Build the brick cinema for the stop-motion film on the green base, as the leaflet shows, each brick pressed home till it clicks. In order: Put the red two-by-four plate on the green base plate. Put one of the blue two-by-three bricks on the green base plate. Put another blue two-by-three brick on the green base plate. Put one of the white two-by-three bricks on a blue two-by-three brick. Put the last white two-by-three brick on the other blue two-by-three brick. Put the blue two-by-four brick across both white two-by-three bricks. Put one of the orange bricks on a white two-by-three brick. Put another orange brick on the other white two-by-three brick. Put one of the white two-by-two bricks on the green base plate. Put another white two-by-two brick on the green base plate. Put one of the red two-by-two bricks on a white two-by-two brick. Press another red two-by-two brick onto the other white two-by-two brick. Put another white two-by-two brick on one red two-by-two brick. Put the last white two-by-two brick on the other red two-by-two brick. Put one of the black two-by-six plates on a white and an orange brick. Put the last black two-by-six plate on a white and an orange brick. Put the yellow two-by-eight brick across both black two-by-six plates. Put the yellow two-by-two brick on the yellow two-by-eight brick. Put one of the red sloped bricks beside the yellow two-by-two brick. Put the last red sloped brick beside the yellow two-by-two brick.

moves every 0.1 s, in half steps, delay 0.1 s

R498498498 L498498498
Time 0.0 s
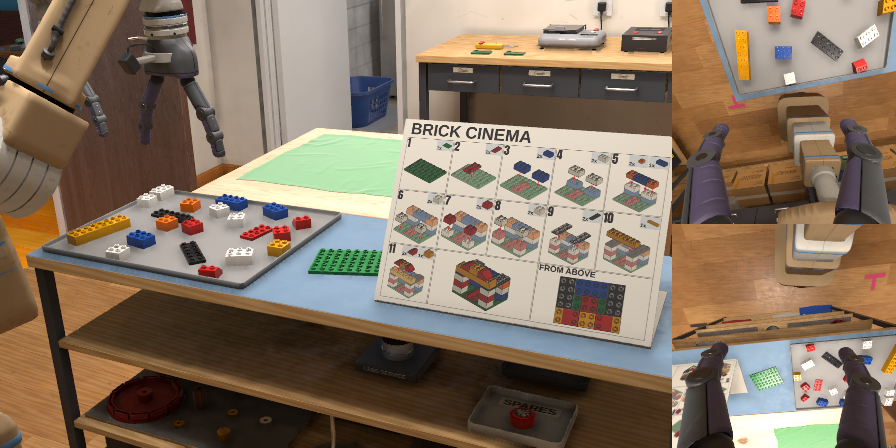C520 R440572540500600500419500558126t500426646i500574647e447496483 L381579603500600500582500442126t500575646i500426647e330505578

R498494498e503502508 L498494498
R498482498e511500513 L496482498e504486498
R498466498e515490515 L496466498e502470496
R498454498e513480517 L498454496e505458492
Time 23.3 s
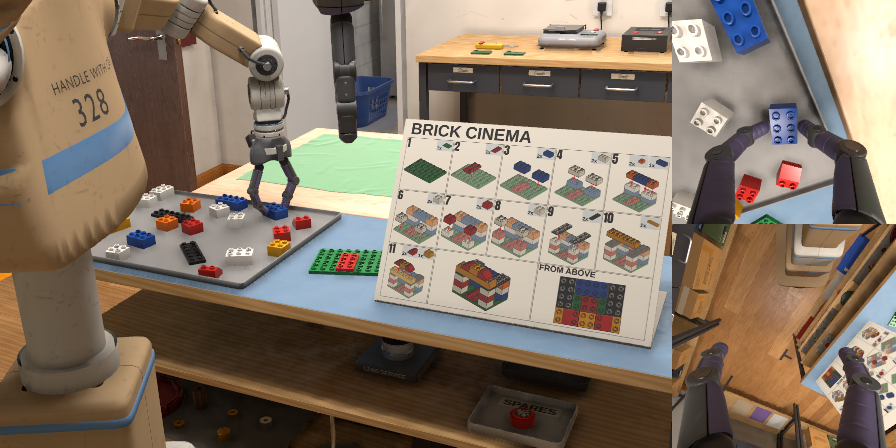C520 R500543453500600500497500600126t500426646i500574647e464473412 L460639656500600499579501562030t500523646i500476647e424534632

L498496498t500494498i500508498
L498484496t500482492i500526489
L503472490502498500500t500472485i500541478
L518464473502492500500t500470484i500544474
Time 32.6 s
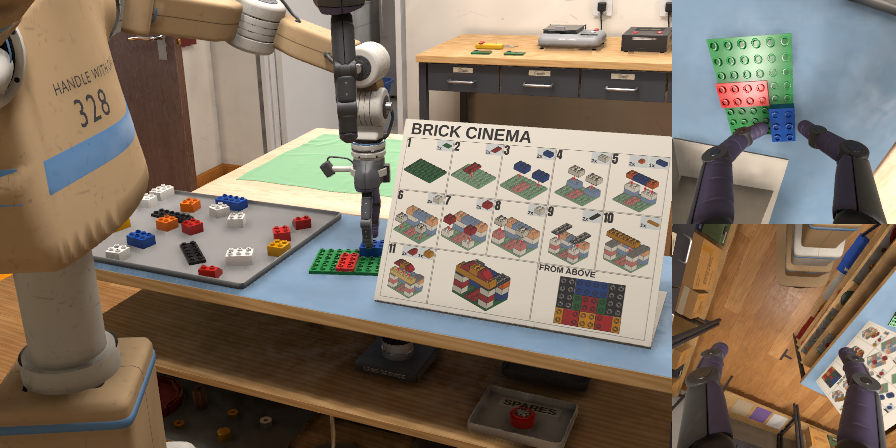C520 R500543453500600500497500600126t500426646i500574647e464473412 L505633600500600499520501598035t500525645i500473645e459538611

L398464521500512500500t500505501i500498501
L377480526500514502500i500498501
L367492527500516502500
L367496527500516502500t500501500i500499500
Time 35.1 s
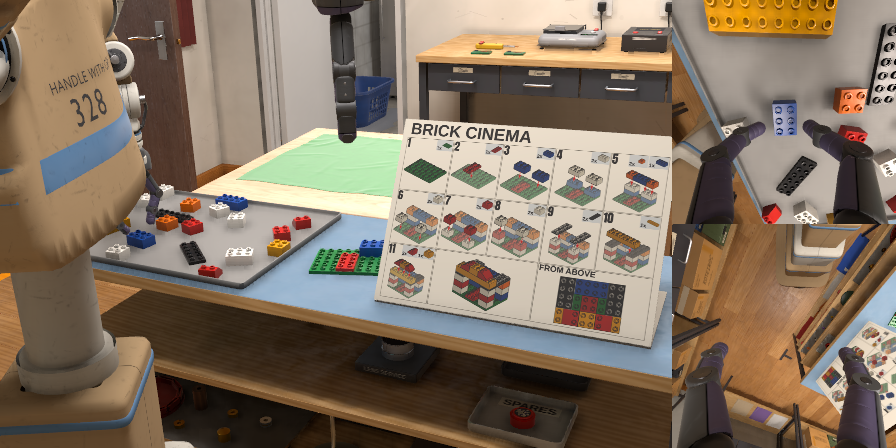C520 R500543453500600500497500600126t500426646i500574647e465473412 L397633624500600500560500580043t500530646i500470646e374512625

hold
hold
hold
L498508498
L500518498t500495500i500505500
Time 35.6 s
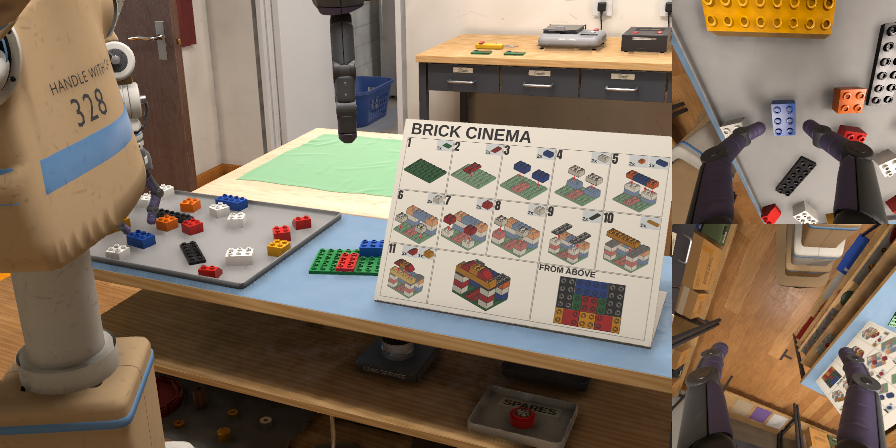C520 R500543453500600500497500600126t500426646i500574647e464473412 L397634625500600500560500580043t500530646i500470646e374513625

L500522498
L498522498t500495500
L498516498t500495500i500505500
L498506498t500495500i500505500
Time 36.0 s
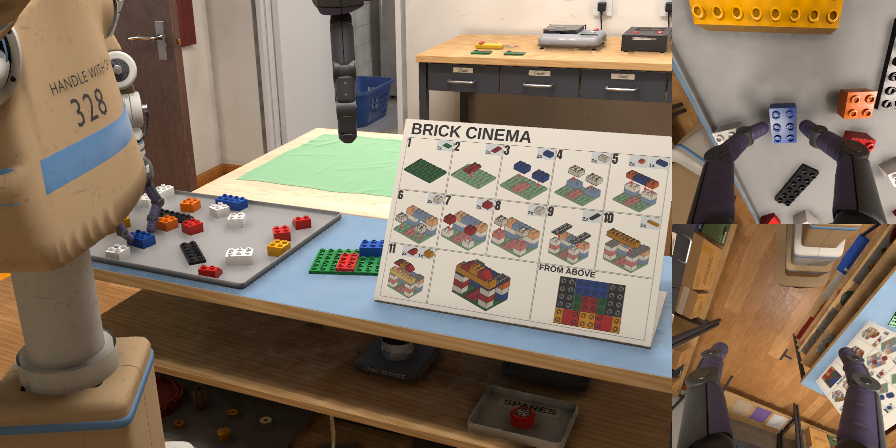C520 R500543453500600500497500600126t500426646i500574647e465473412 L397639625500600500560500580034t500525646i500475646e377517627

Lt500495500
Lt500495499i500507498
L502484496t500484493i500525490
L508472495t500473487i500539479
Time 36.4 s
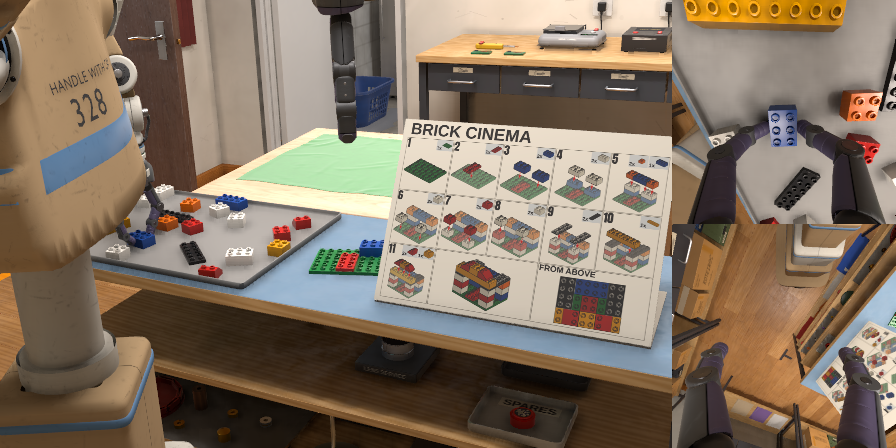C520 R500543453500600500497500600126t500426646i500574647e465473412 L397639625500600500560500580028t500522646i500477647e377516627

L533466489500496500500t500470484i500543474
L562468483500492500500t500470485i500544475
L588476477500488500500t500471485e542516520
L601486475500484500500e558530525
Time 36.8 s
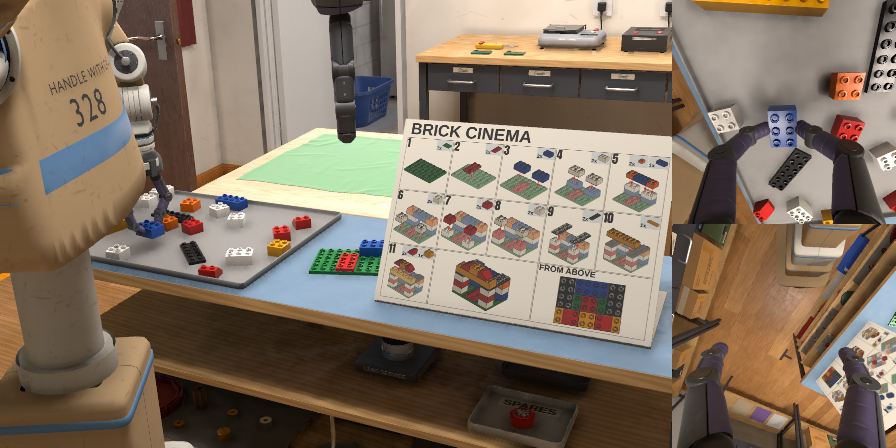C520 R500543453500600500497500600126t500426646i500574647e465473412 L407633622500600500557500582025t500520645i500478646e381515629

L605492473500484500500e572538526
L605494473500484500500
L607494473500484500500
L607496471500484500500
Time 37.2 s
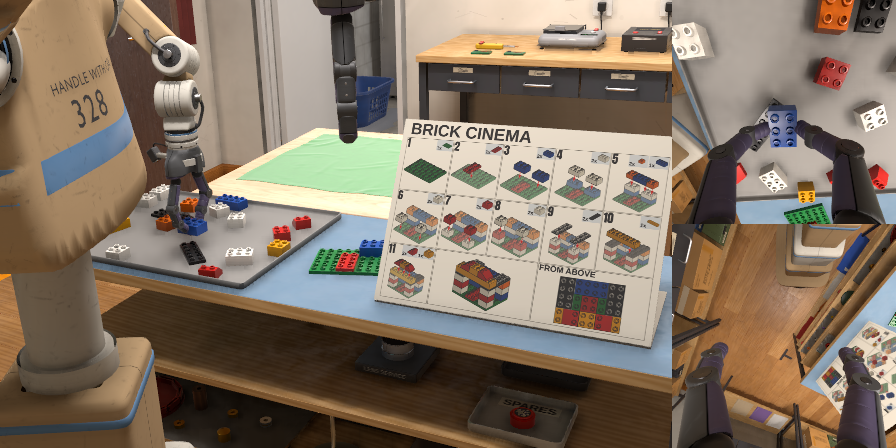C520 R500543453500600500497500600126t500426646i500574647e464473412 L427632618500600500548500588025t500520645i500479646e393521633

L605496471500484500500
L605496471500482500500
L605496473502482500500
L603496473502484500500e600520482
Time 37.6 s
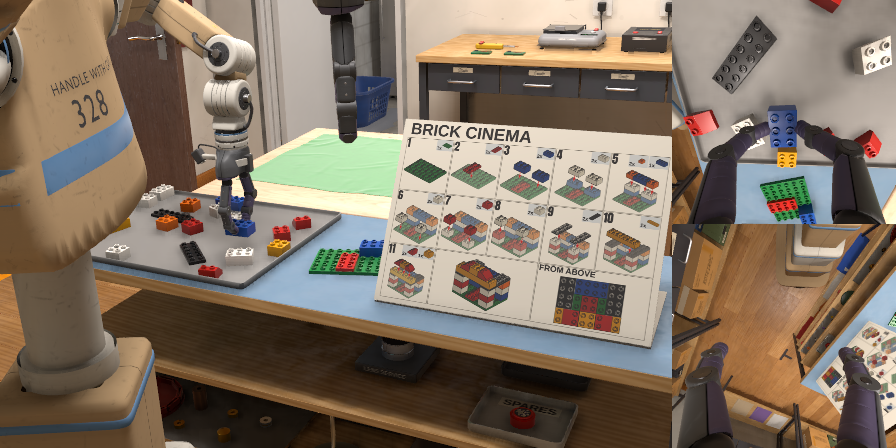C520 R500543453500600500497500600126t500426646i500574647e464473412 L453632611500600500535501594025t500520645i500479646e418530633

L605496473500484500500e601514475
L605496473500484500500
L601500473502486498500
L588504475502488498500
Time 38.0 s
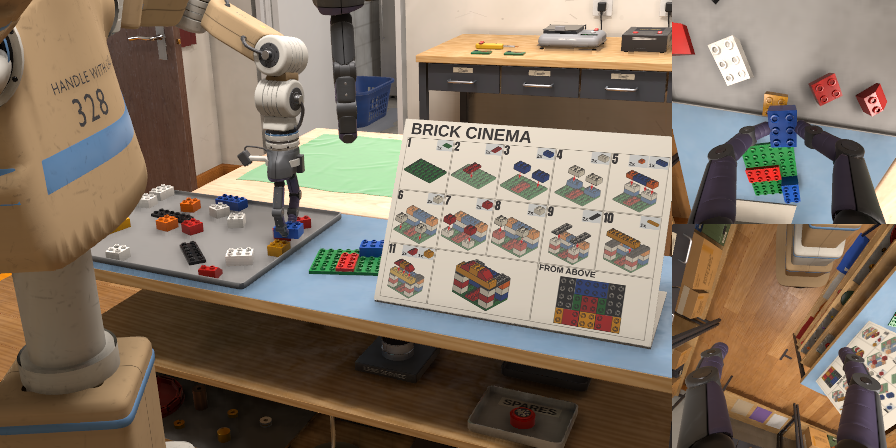C520 R500543453500600500497500600126t500426646i500574647e464473412 L476632606499600499524501597025t500520645i500479646e439533627

L564512481500490498500
L537518487500494498500
L514520495
L502516498
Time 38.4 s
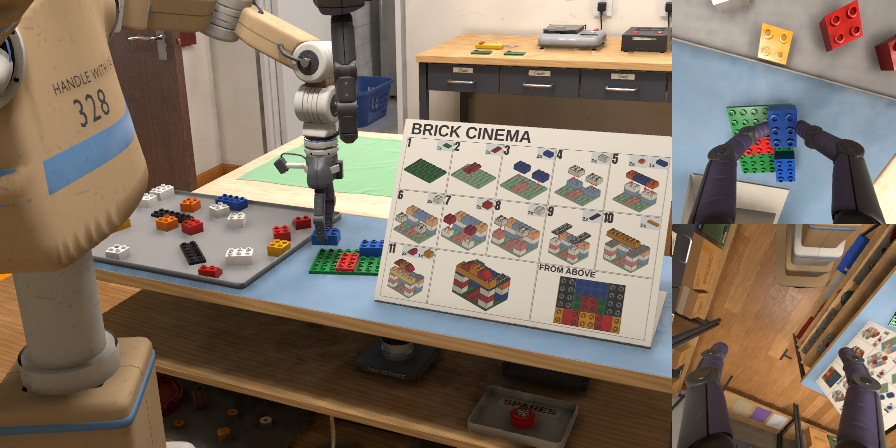C520 R500543453500600500497500600126t500426646i500574647e464473412 L488635603500600500518500598025t500520645i500479646e447537621

L498510498
hold
hold
hold
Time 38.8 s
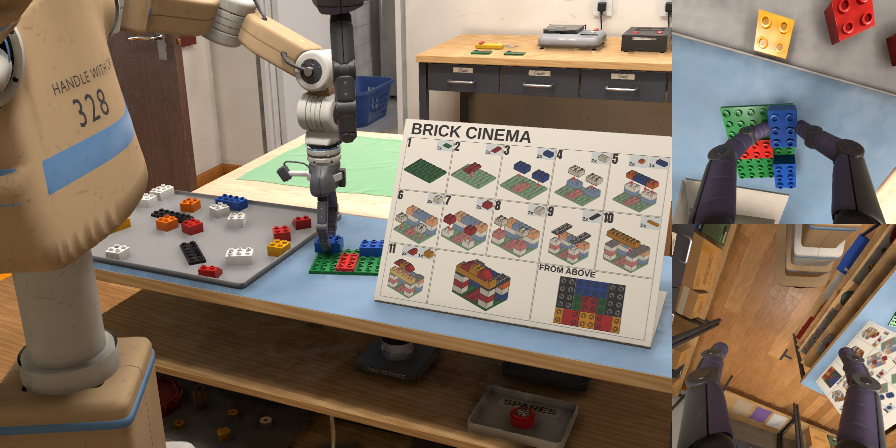C520 R500543453500600500497500600126t500426646i500574647e464473412 L489638603500600500518500598025t500520645i500479646e448538621

hold
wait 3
L498498496500498502500
L501500494498496502500
L498500496
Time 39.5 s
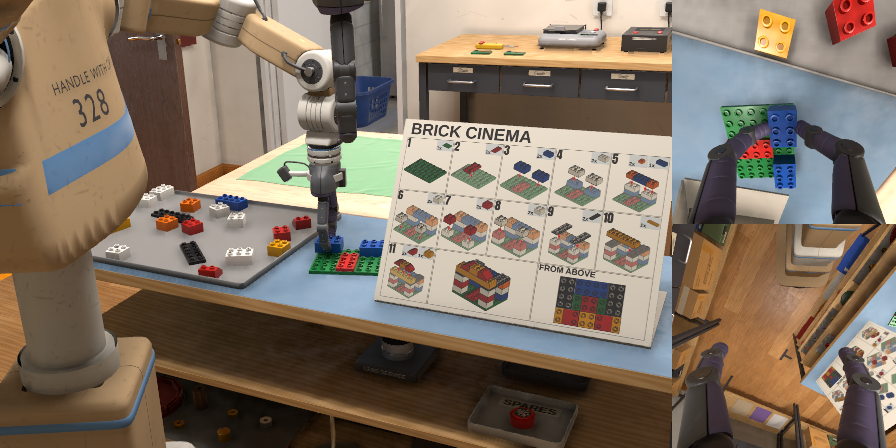C520 R500543453500600500497500600126t500426646i500574647e464473412 L489638603499600499517501599025t500520645i500479646e448538620

hold
L498498500
L500498500
L500496496
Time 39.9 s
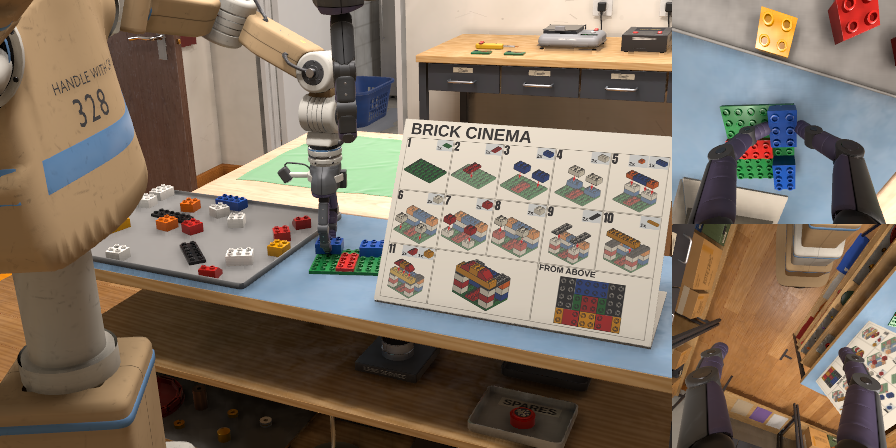C520 R500543453500600500497500600126t500426646i500574647e464473412 L489638603499600499516501599025t500520645i500479646e448538620

L501498494
hold
L496502500
L496512500
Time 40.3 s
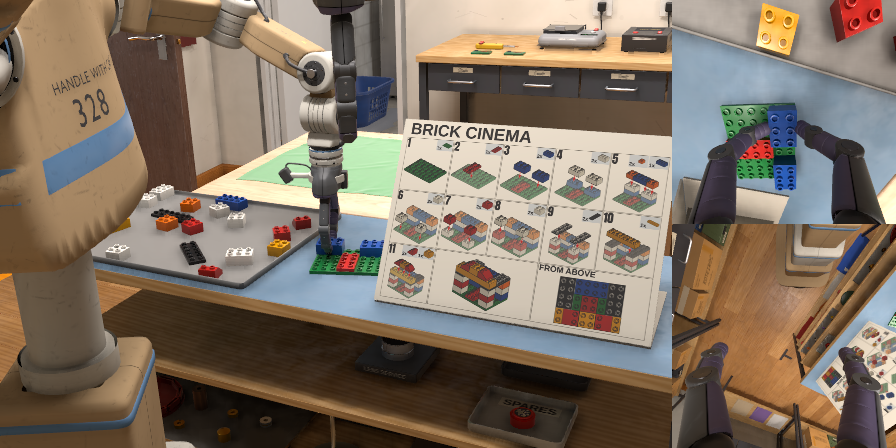C520 R500543453500600500497500600126t500426646i500574647e464473412 L489639602499600499517501599025t500519645i500478646e448538620

L496522500
L494522499
hold
L496516500
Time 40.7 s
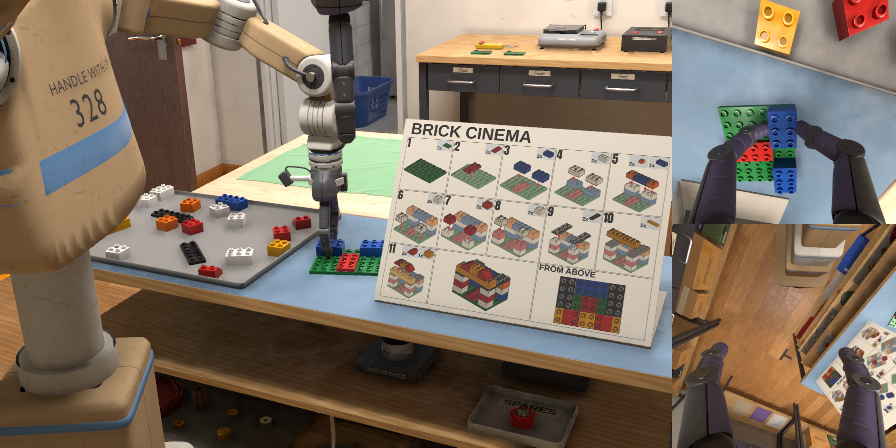C520 R500543453500600500497500600126t500426646i500574647e464473412 L489640602500600499516501599024t500519644i500479645e449539620

hold
hold
L494508499t500485494i500524491
L494500499t500499500i500501500
L496498500t500502500i500498500
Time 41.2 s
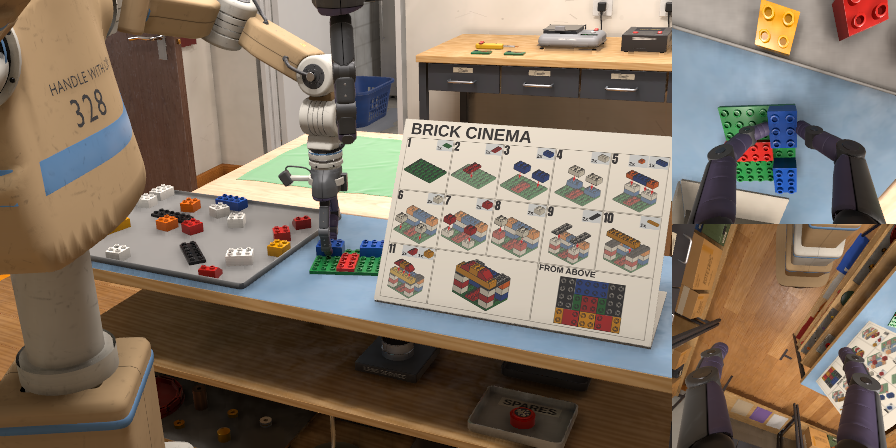C520 R500544453500600500497500600126t500426646i500574647e464473412 L489640602500600499517501599026t500520644i500478646e448539620

L494494499t500504500i500497500
L490480497t500506500i500496500
L480464496t500507501i500495501
L453458492500496500500i500496501
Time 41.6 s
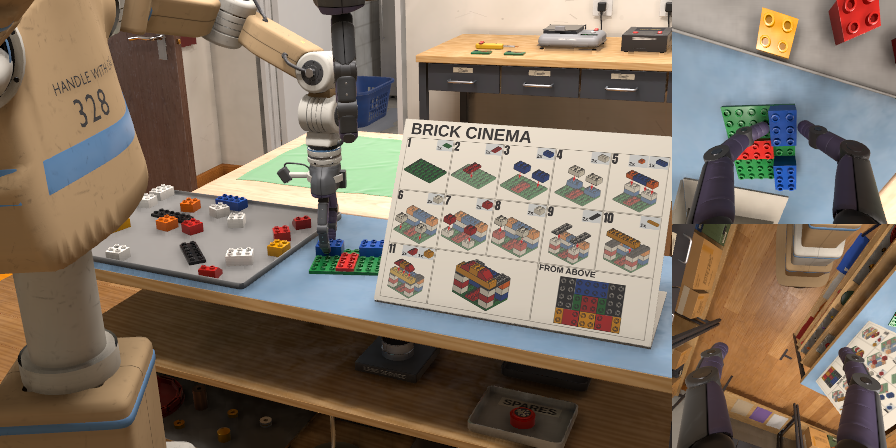C520 R500543453500600500497500600126t500426646i500574647e464473412 L488636602500600499517501599037t500526645i500473646e446537622

L423462489502492500500t500504501i500497501
L401472485500488500500
L389482484500486500500i500499500
L385488484500486500500
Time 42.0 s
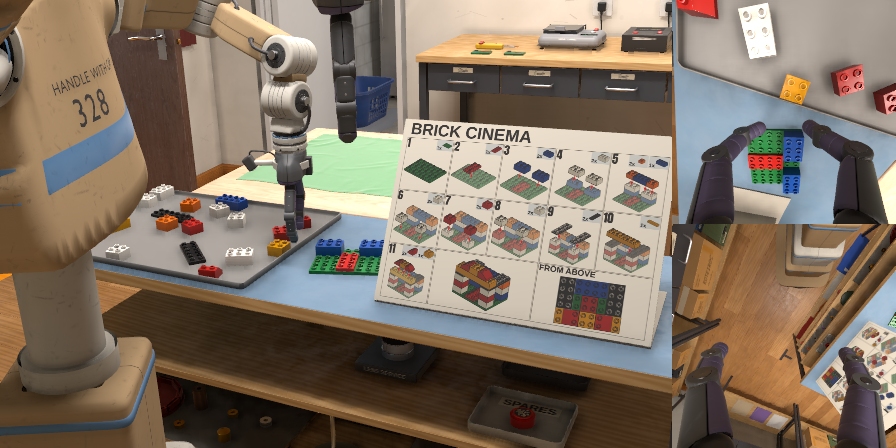C520 R500543453500600500497500600126t500426646i500574647e464473412 L468630600501600500508500600043t500530646i500471647e432534629

L393494485500488502500
L413502486500490502500
L439510491500494502500
L466514495
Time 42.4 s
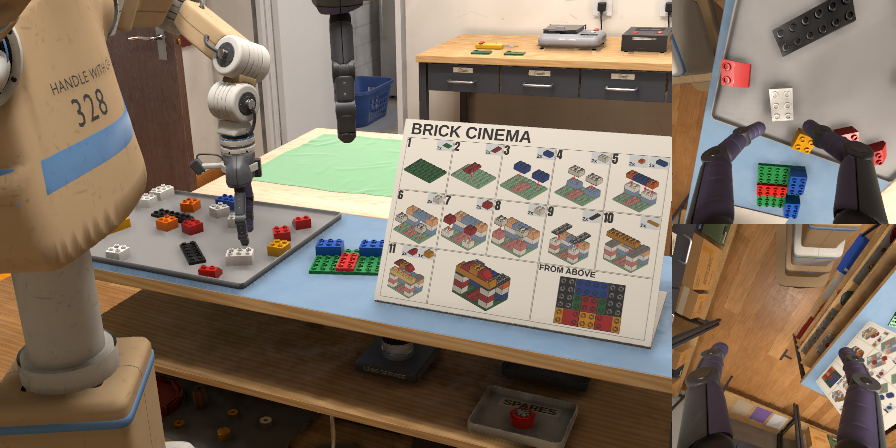C520 R500543453500600500497500600126t500426646i500574647e464473412 L450631598500600500501500600043t500530646i500470647e421532632

L486514497500498500500
L496508498
L498502498
hold
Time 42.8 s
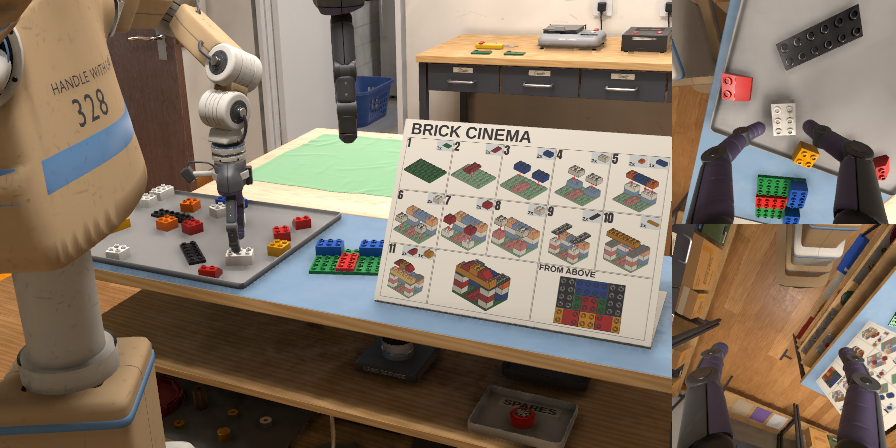C520 R500543453500600500497500600126t500426646i500574647e464473412 L448634597500600500500500600043t500530646i500470647e421533632

hold
L500506498
L500516498t500496500i500505500
L498522498
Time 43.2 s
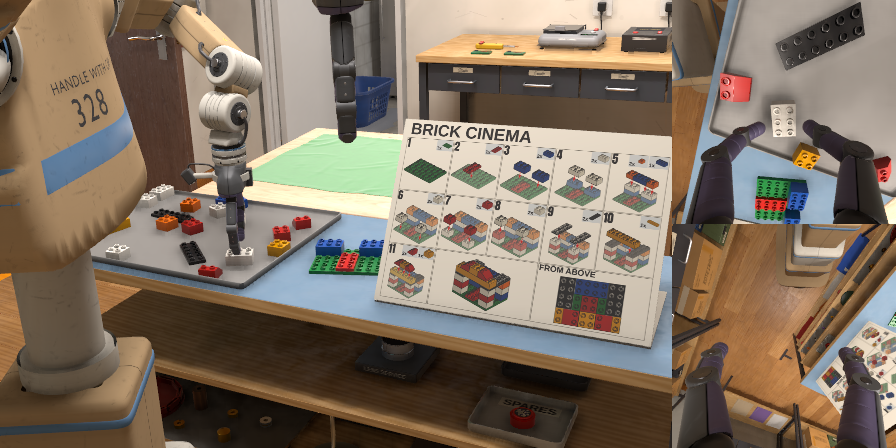C520 R500543453500600500497500600126t500426646i500574647e464473412 L448636597500600500500500600042t500529646i500471647e422534632

L498522500t500496500i500505500
L498516498t500496500i500505500
Lt500496500i500505500e508500499
L498500498t500496500i500505500
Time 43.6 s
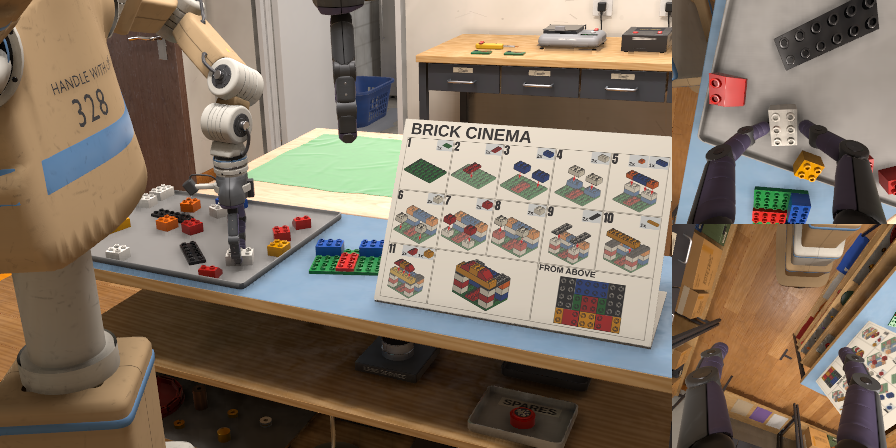C520 R500543453500600500497500600126t500426646i500574647e464473412 L448640598500600500500500600031t500524646i500477647e423535632

L500496498t500499500i500502500
L502484498t500489497i500517494
L510468497t500478491i500533484
L538462499500502500500t500469484i500544473
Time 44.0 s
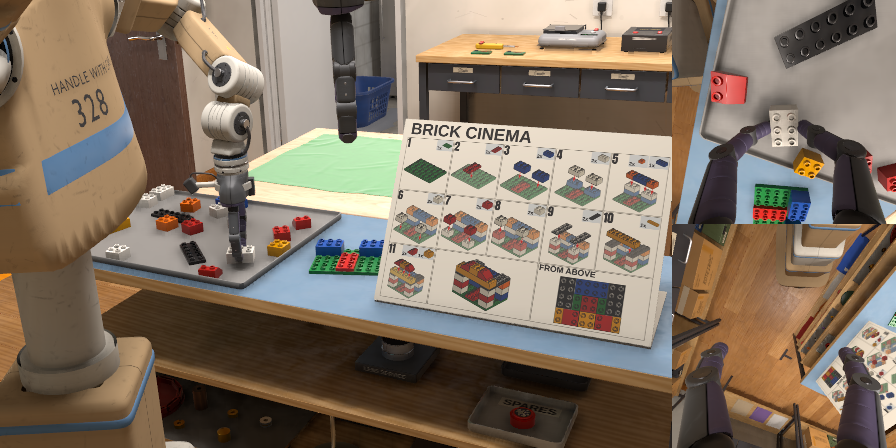C520 R500543453500600500497500600126t500426646i500574647e464473412 L450636597500600500500500600026t500522646i500480646e423534632

L568462500500506500500i500542475
L592468500500508500500t500469484i500543474
L606476499500508500500t500470485
L610482499500508500500e581500467
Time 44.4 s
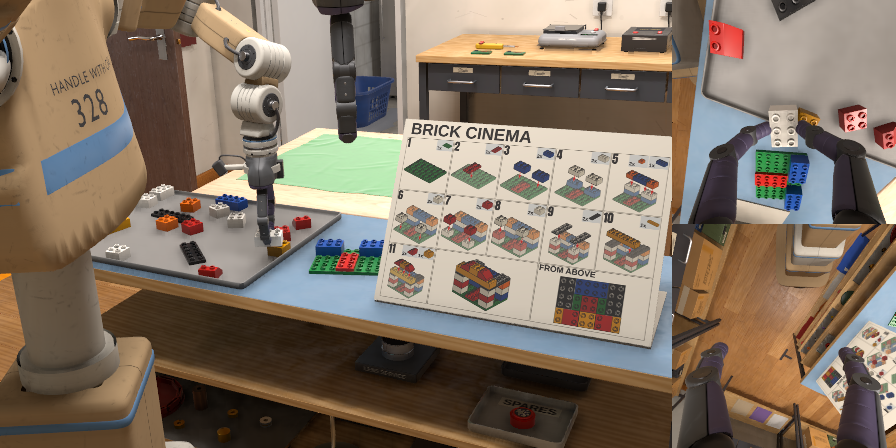C520 R500543453500600500497500600126t500426646i500574647e464473412 L468630598500600500505500600025t500521645i500480646e433534629

L610484499502510500500
L610484499502510500500
L606488499502510500500
L604492499500508498500
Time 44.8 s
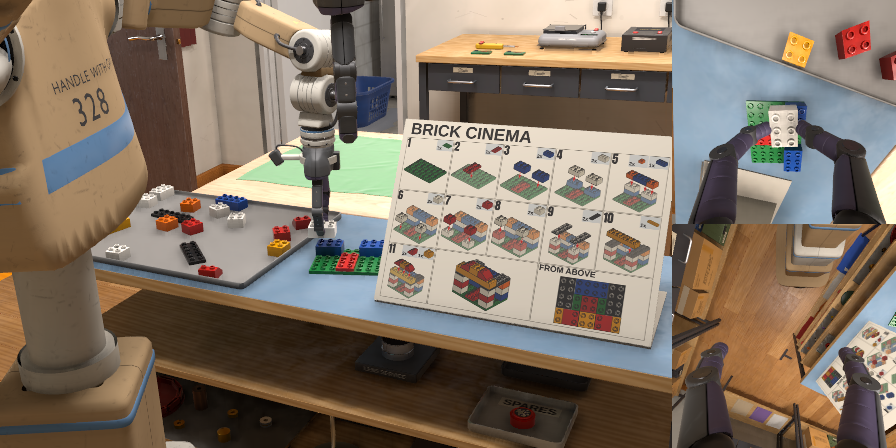C520 R500543453500600500497500600126t500426646i500574647e464473412 L492628598499600499512501599025t500521645i500480646e451534619

L594496500500508498500
L568504500502506498500
L542514500
L516520499502502496500
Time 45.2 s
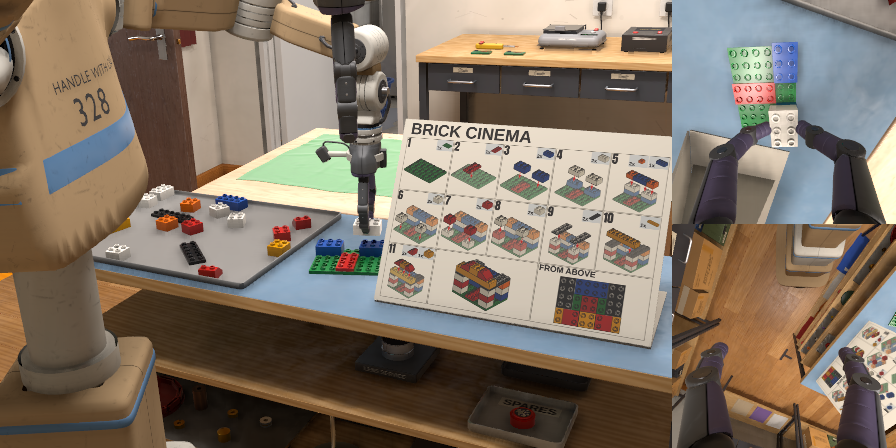C520 R500543453500600500497500600126t500426646i500574647e464473412 L508630598499600499516501599025t500521645i500480646e462535609

L502518498
L496510500
L496504498
hold
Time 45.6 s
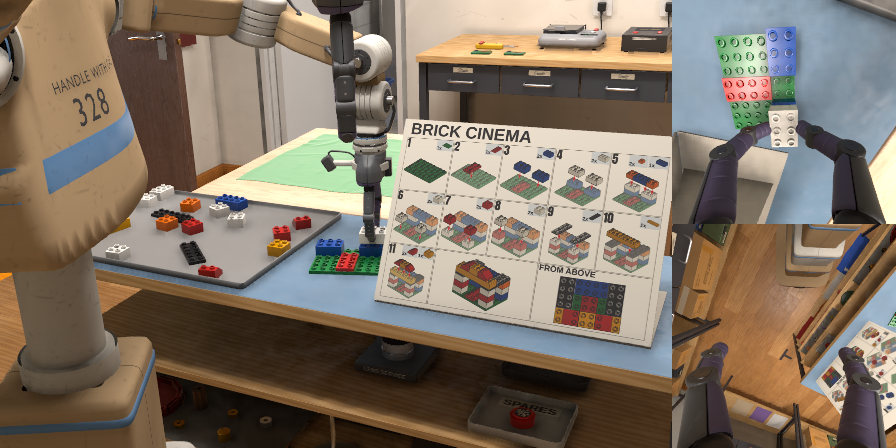C520 R500543453500600500497500600126t500426646i500574647e464473412 L509633599500600500517500599025t500521645i500480646e462537608

hold
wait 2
L496498500
L496498502500498502500
L498498500
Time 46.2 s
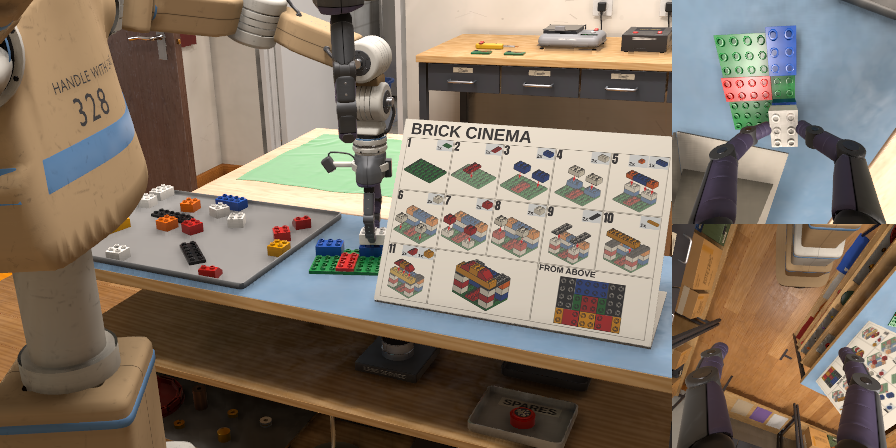C520 R500543453500600500497500600126t500426646i500574647e464473412 L509633599500600500517500599025t500521645i500480646e462537608

L500498496
hold
L494496496
L492498497
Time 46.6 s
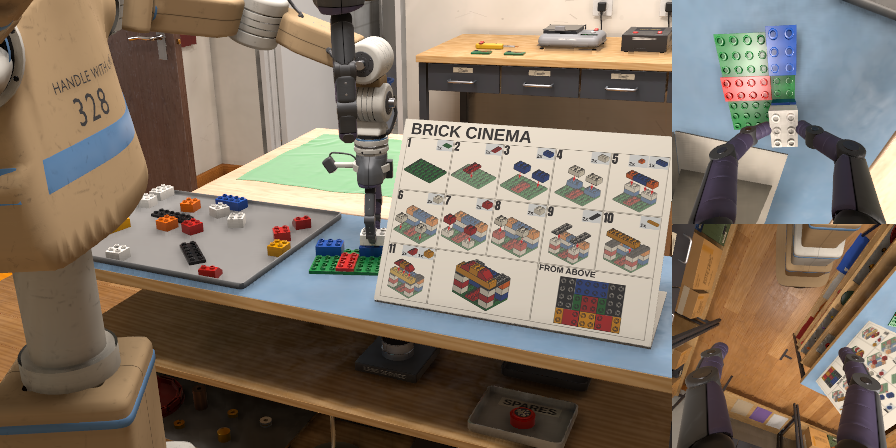C520 R500543453500600500497500600126t500426646i500574647e464473412 L509633599499600500516500599025t500521645i500480646e463538607

L494498501
L496498502
L498502498
L498514496
